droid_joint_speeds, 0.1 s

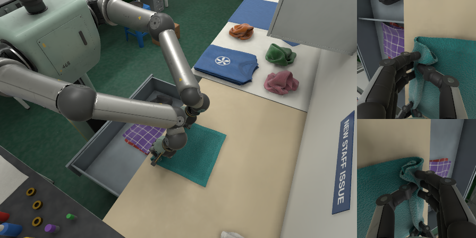R joints 94 -1 -133 53 -71 51 -39, 540 -79 812, -44 3 -90, -90 -1 44, 4, tips 0 -7 142, 23 6 144, 0 14 148, -23 6 145. L joints 95 -1 -135 53 -72 52 -40, 541 93 814, -44 -2 -90, 90 0 -44, 4, tips 0 10 141, 23 -1 144, 0 -11 148, -23 -4 146. Torso joints 697. Base. Camera 832 -357 1592, -32 49 -81, 87 49 -4

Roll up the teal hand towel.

[0.00, 0.00, 0.00, 0.00, 0.00, 0.00, 0.00, 1.00, 0.000, 0.000, 0.000, 0.000, 0.000, 0.000, 0.000, 0.000, 0.000, 0.000, 0.000, 0.000, 0.00, 0.00, 0.00, 0.00, 0.00, 0.00, 0.00, 1.00, 0.000, 0.000, 0.000, 0.000, 0.000, 0.000, 0.000, 0.000, 0.000, 0.000, 0.000, 0.000, 0.000, 0.000, 0.000, 0.00]
